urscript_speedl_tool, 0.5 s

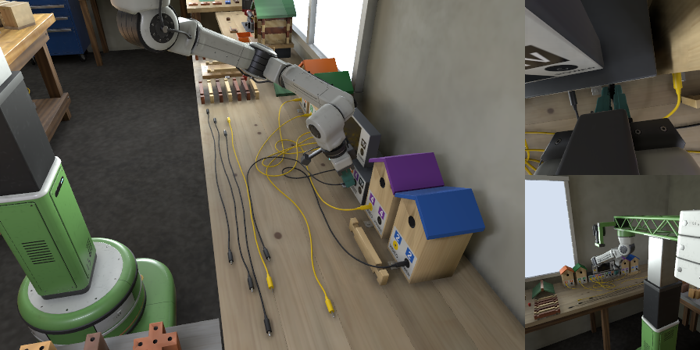R 254 661 863, 42 90 8, 19 0 -98, 10. Base. Camera 712, 0 60 80, 100 0 0

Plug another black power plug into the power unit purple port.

speedl(in_tool([-0.003, 0.000, -0.008, -0.01, 0.00, 0.01]), a=5)
rq_move(196)
set_base([-0.001, 0.000, 0.001])
